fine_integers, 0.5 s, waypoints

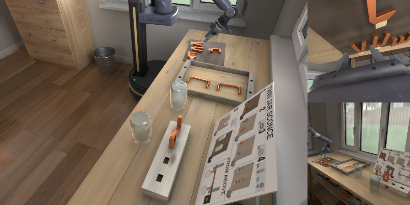R 442 -327 68, -57 1 -82, -1 -100 -1, 68. Base. Camera 436 -1765 695, -19 73 -66, 97 25 -1
44197,-32674,6810,-29888,53,9380,6780,0,0,0

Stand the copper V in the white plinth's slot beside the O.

42792,-32828,3610,-29884,513,9376,6580,4,34,0
